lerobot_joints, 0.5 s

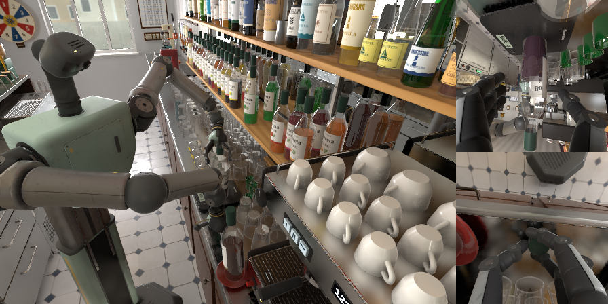R joints 88 -21 -117 70 -61 4 38, 441 190 19, 5 5 -100, -82 57 -1, 32, tips 0 -15 143, 23 -1 144, 0 35 147, -23 3 146. L joints 50 122 -94 109 -18 56 -54, 275 494 179, 41 -70 -59, 87 50 1, 89, tips 0 55 145, 23 -53 147, 0 -52 147, -23 -53 147. Torso joints 905. Camera 776 -425 850, -38 77 -52, 90 44 0
{"right_j1.pos": 88.2, "right_j2.pos": -20.8, "right_j3.pos": -117.1, "right_j4.pos": 70.0, "right_j5.pos": -61.3, "right_j6.pos": 4.2, "right_j7.pos": 37.9, "right_grip.pos": 25, "right_thumb_x.pos": 0.0, "right_thumb_y.pos": -14.8, "right_thumb_z.pos": 143.4, "right_index_x.pos": 23.0, "right_index_y.pos": -1.0, "right_index_z.pos": 144.4, "right_middle_x.pos": 0.0, "right_middle_y.pos": 34.9, "right_middle_z.pos": 146.9, "right_ring_x.pos": -23.0, "right_ring_y.pos": 3.0, "right_ring_z.pos": 146.0, "left_j1.pos": 50.3, "left_j2.pos": 122.0, "left_j3.pos": -93.7, "left_j4.pos": 109.4, "left_j5.pos": -18.4, "left_j6.pos": 55.8, "left_j7.pos": -54.4, "left_grip.pos": 71, "left_thumb_x.pos": 0.0, "left_thumb_y.pos": 54.8, "left_thumb_z.pos": 145.0, "left_index_x.pos": 23.0, "left_index_y.pos": -53.1, "left_index_z.pos": 147.1, "left_middle_x.pos": 0.0, "left_middle_y.pos": -52.0, "left_middle_z.pos": 147.1, "left_ring_x.pos": -23.0, "left_ring_y.pos": -52.9, "left_ring_z.pos": 146.9, "t1.pos": 905.4}

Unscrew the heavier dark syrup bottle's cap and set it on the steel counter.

{"right_j1.pos": 88.2, "right_j2.pos": -20.8, "right_j3.pos": -117.1, "right_j4.pos": 70.0, "right_j5.pos": -61.3, "right_j6.pos": 4.2, "right_j7.pos": 37.9, "right_grip.pos": 55, "right_thumb_x.pos": 0.0, "right_thumb_y.pos": -35.4, "right_thumb_z.pos": 144.6, "right_index_x.pos": 23.0, "right_index_y.pos": 37.9, "right_index_z.pos": 144.0, "right_middle_x.pos": 0.0, "right_middle_y.pos": 55.6, "right_middle_z.pos": 145.0, "right_ring_x.pos": -23.0, "right_ring_y.pos": 37.0, "right_ring_z.pos": 144.5, "left_j1.pos": 50.3, "left_j2.pos": 121.9, "left_j3.pos": -93.7, "left_j4.pos": 109.4, "left_j5.pos": -18.4, "left_j6.pos": 55.8, "left_j7.pos": -54.4, "left_grip.pos": 71, "left_thumb_x.pos": 0.0, "left_thumb_y.pos": 55.3, "left_thumb_z.pos": 145.1, "left_index_x.pos": 23.0, "left_index_y.pos": -53.4, "left_index_z.pos": 147.1, "left_middle_x.pos": 0.0, "left_middle_y.pos": -52.4, "left_middle_z.pos": 147.1, "left_ring_x.pos": -23.0, "left_ring_y.pos": -53.4, "left_ring_z.pos": 146.8, "t1.pos": 905.3}
